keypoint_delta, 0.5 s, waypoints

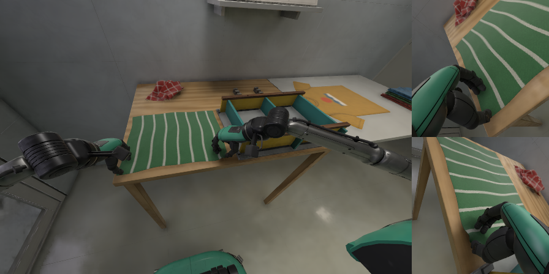R 88 404 306, -1 100 1, -84 -2 54, 21, tips 16 32 123, 24 68 124, 7 67 124, -10 40 60, -21 40 54. L -249 402 245, 0 100 0, 8 0 -100, 36, tips 15 -21 124, 24 -72 126, 6 -72 125, -10 -40 66, -21 -39 60. Base. Head -14 33. Camera 1197, 4 72 69, 100 -6 0

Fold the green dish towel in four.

R500504500507501497498501503t499495501i500500500m500500500r500501503l500500503 L500504503499499500500501491t501499500i501499500m500499500r500500500l500500500 B500500500 E501500
